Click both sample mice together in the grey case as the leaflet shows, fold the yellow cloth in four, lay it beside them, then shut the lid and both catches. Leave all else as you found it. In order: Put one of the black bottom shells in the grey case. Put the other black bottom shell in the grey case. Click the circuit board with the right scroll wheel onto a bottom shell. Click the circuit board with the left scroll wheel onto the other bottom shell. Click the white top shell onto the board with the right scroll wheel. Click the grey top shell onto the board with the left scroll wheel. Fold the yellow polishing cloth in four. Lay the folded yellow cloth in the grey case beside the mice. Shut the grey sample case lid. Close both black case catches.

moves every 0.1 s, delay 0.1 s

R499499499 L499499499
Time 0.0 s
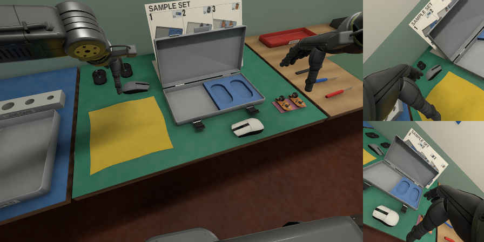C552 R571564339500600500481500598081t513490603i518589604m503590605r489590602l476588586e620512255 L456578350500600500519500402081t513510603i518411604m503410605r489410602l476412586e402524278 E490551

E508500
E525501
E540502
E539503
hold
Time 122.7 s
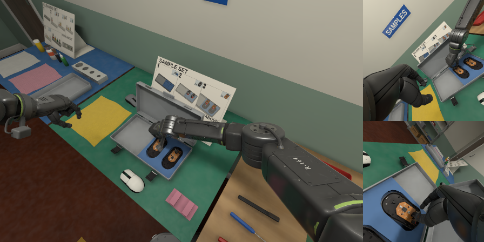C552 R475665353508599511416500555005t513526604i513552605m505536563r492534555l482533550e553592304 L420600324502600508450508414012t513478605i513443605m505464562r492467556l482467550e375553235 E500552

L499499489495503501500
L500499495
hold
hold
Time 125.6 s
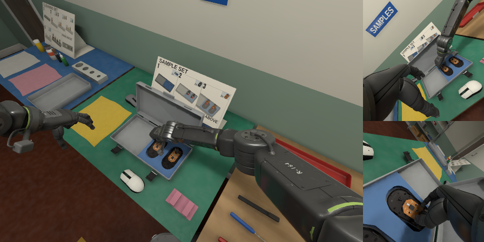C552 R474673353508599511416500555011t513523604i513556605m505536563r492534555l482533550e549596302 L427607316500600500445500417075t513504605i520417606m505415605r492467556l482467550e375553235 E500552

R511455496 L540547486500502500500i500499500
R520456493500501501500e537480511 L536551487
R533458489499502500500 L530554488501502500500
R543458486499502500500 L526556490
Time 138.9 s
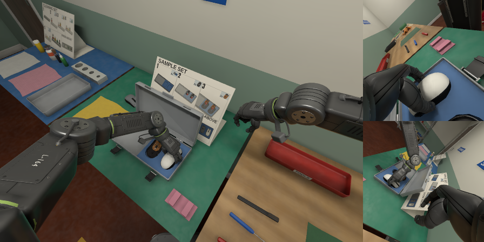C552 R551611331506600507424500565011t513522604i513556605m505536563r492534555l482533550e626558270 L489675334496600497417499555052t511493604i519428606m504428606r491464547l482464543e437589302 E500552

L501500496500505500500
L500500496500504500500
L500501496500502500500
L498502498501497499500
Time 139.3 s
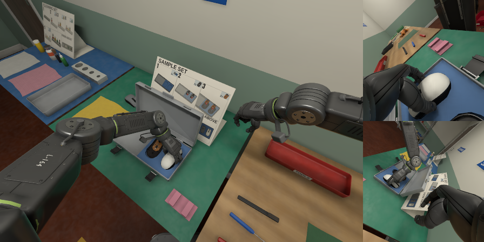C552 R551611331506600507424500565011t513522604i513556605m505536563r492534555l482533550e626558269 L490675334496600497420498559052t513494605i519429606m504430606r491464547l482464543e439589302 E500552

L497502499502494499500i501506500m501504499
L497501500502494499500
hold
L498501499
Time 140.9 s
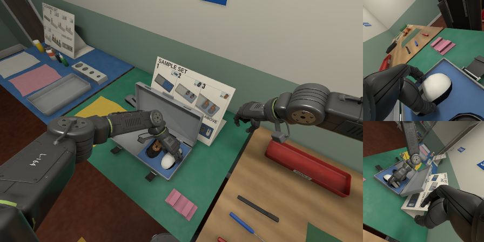C552 R551611331506600507424500565011t513522604i513556605m505536563r492534555l482533550e626559270 L489673335499600499417500555058t512496605i520425605m505425605r491464547l482465543e436588302 E500552

Lr500501503l500501503
Lr500501506l501502505
Lt501500500
L500498499t501498500i500502500m500503500r500501505l501501504
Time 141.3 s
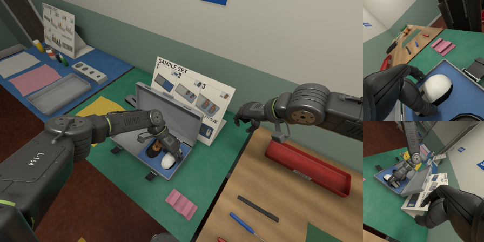C552 R551611331506600507424500565011t513522604i513556605m505536563r492534555l482533550e626559270 L489672335499600498417500555065t512500605i520422605m505422605r491466552l482466547e435587302 E500552

L499495499t501492500i500508500m500508500
L499491499t500489500i500512500m500512500
L499491499t500489500i500511500m500512500
L499493499t500489500i500512500m500512500
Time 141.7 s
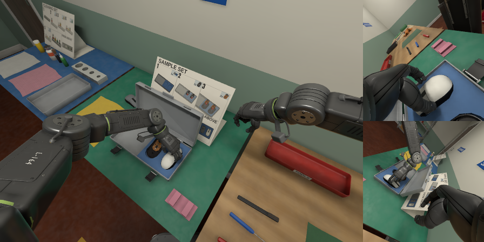C552 R551611331506600507424500565011t513522604i513556605m505536563r492534555l482533550e626559270 L489670335499600499417500555048t513492605i520431606m505431605r491467556l482467550e434586302 E500552

L499496499t500490500i500505500m500505500
Lt500497500i500506500m501505500
Lt500497500
hold
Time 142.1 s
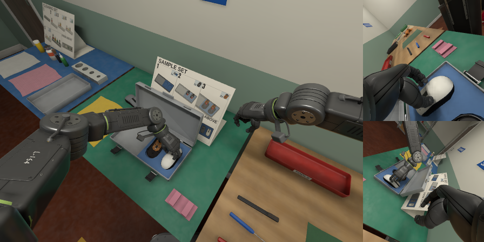C552 R551611331506600507424500565011t513522604i513556605m505536563r492534555l482533550e626559270 L489669335499600498417500555031t513483605i520440606m505439605r491467556l482467550e433585303 E500552

L499500499t500493499i499504499m500504499r500499498l500500499
L499501499t500499500i500501500m500501500r500499500l500501500
L499503499t500499500i500499500
L499505499i500498500r500500501l500500501
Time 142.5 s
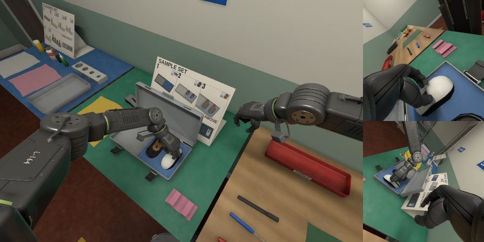C552 R551611331506600507424500565011t513522604i513556605m505536563r492534555l482533550e626559270 L489669335499600498417500555024t513479604i520443605m506442605r492466555l482467549e433586303 E500552

L499506499i500499500
L500506498
L499508499
L499509499m499498501
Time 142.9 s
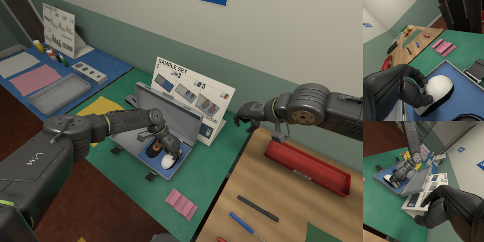C552 R551611331506600507424500565011t513522604i513556605m505536563r492534555l482533550e626559270 L489671335499600498417500555025t513480605i520441605m506443604r492466556l482467550e434587303 E500552

L498510500
L498511500m499497502
L498511500m499496503
hold
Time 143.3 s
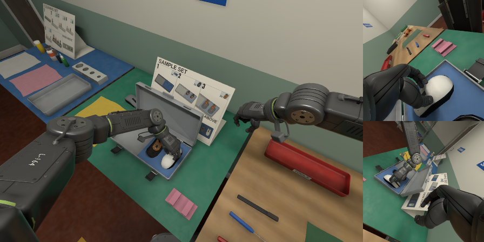C552 R551611332506600508424499565011t513522604i513556605m505536563r492534555l482533550e626559271 L490672336499600498417500555026t512481605i520441605m505443603r492466556l482467550e435588303 E500552

Lm499496504
hold
Lt500498500m499495505
L497509500t500501500i500496501m499489506
L497505500t500503500i500495500m499487506
L498499500i500495500m499485506e497495503
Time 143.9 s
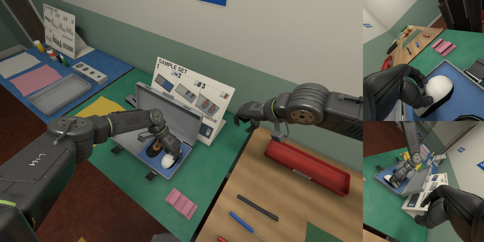C552 R551611332506600507424499565011t513522604i513556605m505536563r492534555l482533550e626559271 L490672336499600498417500555027t512482605i520439606m505444602r492466556l482467550e436588303 E500552

L498494500t501504500m499484506e495491504
L499487499t500502500i500499500m499484505
L500475498i500501500m501502499
L498468497501499500500m501508497
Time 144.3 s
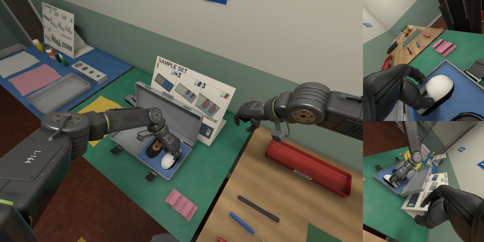C552 R551610331506600507424500565011t513522604i513556605m505536563r492534555l482533550e626558269 L489669335499600498417500555041t513485605i520436605m504428609r492466556l482467550e434585302 E500552

L493466496500494500500t500499500
L486467496500487500500t500499500
L477470495500482500500e459475493
L468474493500479499500e453475487
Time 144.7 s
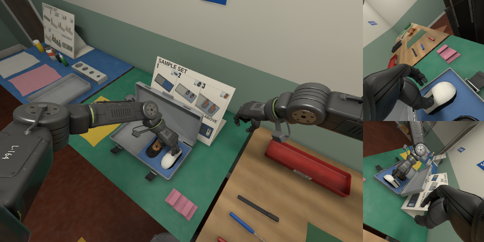C552 R551610331506600507424500565011t513522604i513556605m505536563r492534555l482533550e626558270 L487657335498600499412499547036t513485605i520437605m505436606r492466556l482467550e425578303 E500552

L462478490500477499500
L459482488500476499500
L457485488500476499500
L456488488499477499500
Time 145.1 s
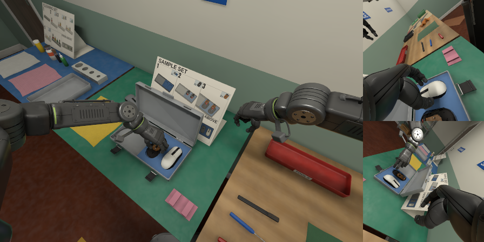C552 R551610331506600507424500565011t513522604i513556605m505536563r492534555l482533550e626558270 L474650331499600500402499521035t513485605i520437605m505436606r492466556l482467550e408569297 E500552

L456492489499477500500e462486469
L457498489500477500500e468486471
L464507491500479500500e477492477
L474514493500482500500e485502482
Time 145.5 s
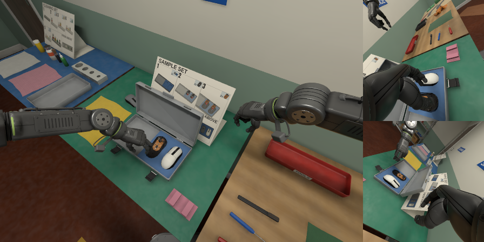C552 R551610331506600507424500565011t513522604i513556605m505536563r492534555l482533550e627558270 L459648327500600500400500493035t513485605i520437605m505436606r492466556l482467550e394564286 E500552

L485513496500489500500e493503491
Le498502497
hold
hold
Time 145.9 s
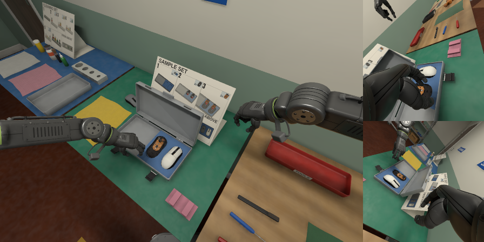C552 R551610332506600507424500565011t513522604i513556605m505536563r492534555l482533550e627558270 L454652326500600500402500480035t513485605i520437605m505436606r492466556l482467550e390564281 E500552

L501499499500500500500
hold
B501503499
B502508498
L499500499 B504514497
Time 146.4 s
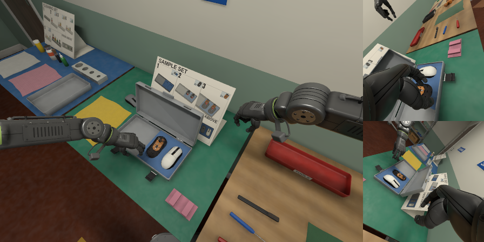C552 R551610332506600507424500565011t513522604i513556605m505536563r492534555l482533550e626558270 L454651326500600499402500480035t513485605i520437605m505436606r492466556l482467550e390564281 E500552

B506519496
B507525494
B508531493
B510536491
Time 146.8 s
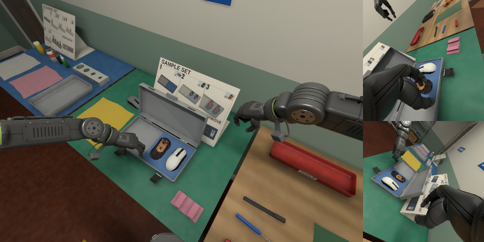C552 R550610332506600507424500565011t513522604i513556605m505536563r492534555l482533550e626558270 L454652326500600499402500480035t513485605i520437605m505436606r492466556l482467550e389564281 E500552

B512541490
B513545489
B514550489
B516554488
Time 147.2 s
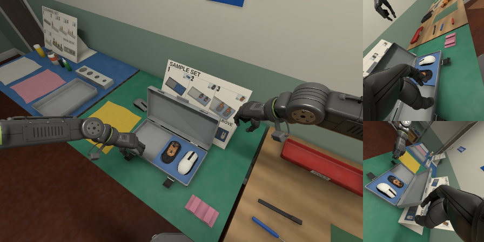C552 R551610332506600507424499565011t513522604i513556605m505536563r492534555l482533550e626558270 L454651326500600499402500480035t513485605i520437605m505436606r492466556l482467550e390564281 E500552

B517558486
B518561485
B519563485
B519566485
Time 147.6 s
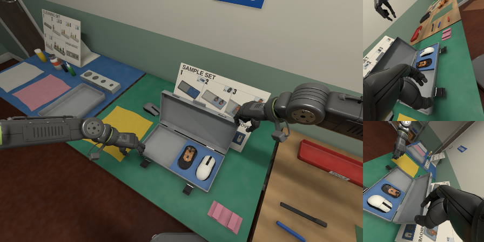C552 R551610332506600507424500565011t513522604i513556605m505536563r492534555l482533550e626558270 L454652326500600499402500480035t513485605i520437605m505436606r492466556l482467550e390564281 E500552

B520568484
B521570483
B521571483
B521571483
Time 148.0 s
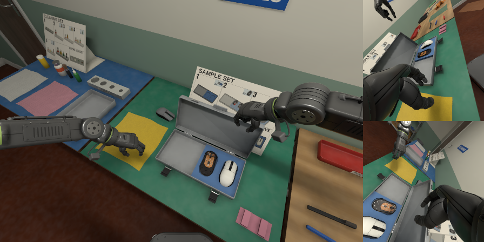C552 R551610332506600507424500565011t513522604i513556605m505536563r492534555l482533550e626558270 L454651326500600499402500480035t513485605i520437605m505436606r492466556l482467550e390564281 E500552

B521571483
B521571483
B521571484
B520570484
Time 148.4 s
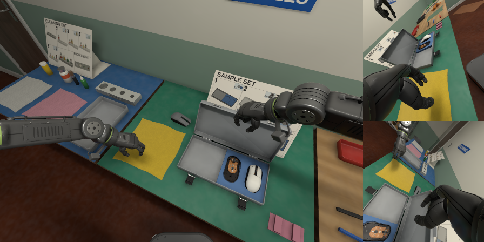C552 R551610332506600507424500565011t513522604i513556605m505536563r492534555l482533550e627558270 L454652326500600499402500480035t513485605i520437605m505436606r492466556l482467550e390564281 E500552

B520568484
B519565484
B519562485
B517559486
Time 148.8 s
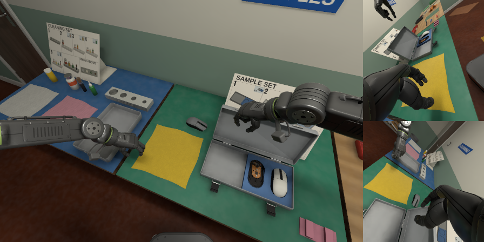C552 R551611331506600507424500565011t513522604i513556605m505536563r492534555l482533550e626558269 L454652326500600499402500480035t513485605i520437605m505436606r492466556l482467550e390564280 E500552

B516556487
B515553487
B514549489
B513544490
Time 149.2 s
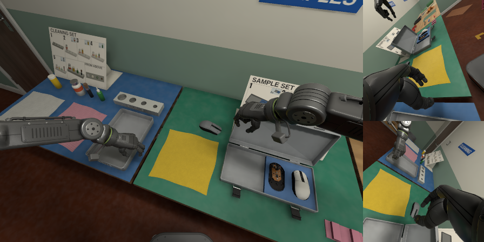C552 R550610331506600507424500565011t513522604i513556605m505536563r492534555l482533550e626558269 L454651325500600500402500480035t513485605i520437605m505436606r492466556l482467550e389563280 E500552

B511539491
B510534492
B508529493
B507523494
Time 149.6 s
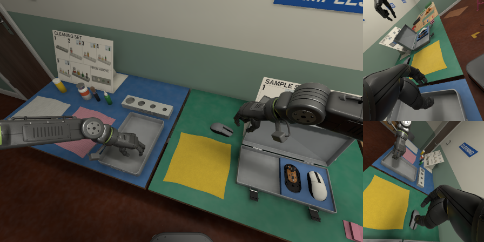C552 R551610331506600507424500565011t513522604i513556605m505536563r492534555l482533550e627558270 L455652326500600499402500480035t513485605i520437605m505436606r492466556l482467550e391564281 E500552

B505517496
B503512497
B501506499
hold
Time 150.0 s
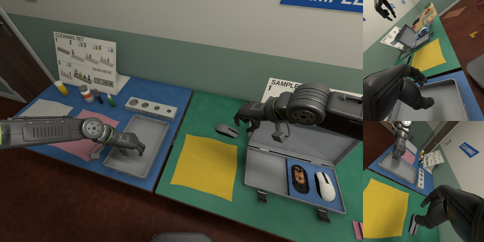C552 R551610331506600507424500565011t513522604i513556605m505536563r492534555l482533550e627558269 L455652326500600499402500480035t513485605i520437605m505436606r492466556l482467550e391564281 E500552

hold
hold
hold
hold
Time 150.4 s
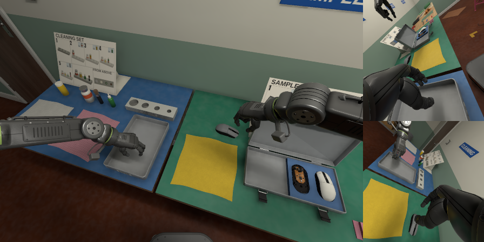C552 R551610332506600507424500565011t513522604i513556605m505536563r492534555l482533550e626558270 L454651326500600499402500480035t513485605i520437605m505436606r492466556l482467550e390564281 E500552

hold
hold
hold
hold
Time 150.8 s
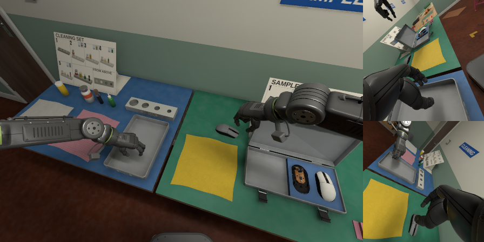C552 R551610331506600507424500565011t513522604i513556605m505536563r492534555l482533550e627558270 L454652326500600499402500480035t513485605i520437605m505436606r492466556l482467550e390564281 E500552

Rt500496501i500506502m500500504
Rt500485502i500515502m499503519
Rt500474501i502525501m498521537
Rt500472498i505525498m499545538
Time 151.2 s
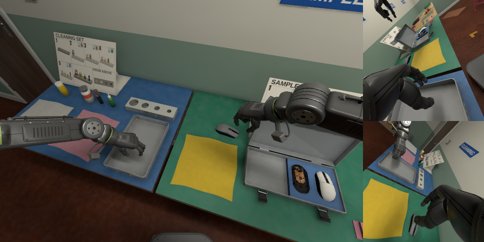C552 R551610331506600507424500565018t513518605i513562607m505536568r492534555l482533550e626558270 L454652326500600499402500480035t513485605i520437605m505436606r492466556l482467550e390564281 E500552

Rt500480497i507519497m501546524
Rm502536507
Rm501517500
hold
